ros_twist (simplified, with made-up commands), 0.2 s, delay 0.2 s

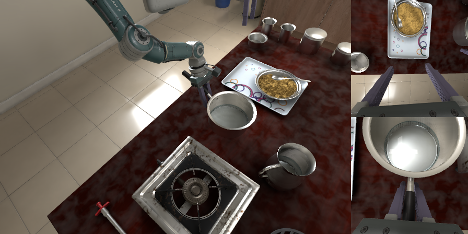R 337 -26 85, 37 -3 -93, -10 -100 0, 20. L 277 325 263, 19 -14 -97, 13 -98 17, 80. Camera 625 -491 730, -43 41 -81, 75 66 -6

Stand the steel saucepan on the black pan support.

right_twist: {linear: {x: 0.020, y: -0.104, z: 0.155}, angular: {x: -0.01, y: -0.04, z: 0.00}}
right_gripper: {position: 0.000}
left_twist: {linear: {x: 0.000, y: 0.000, z: 0.000}, angular: {x: 0.00, y: 0.00, z: 0.00}}
left_gripper: {position: 0.080}
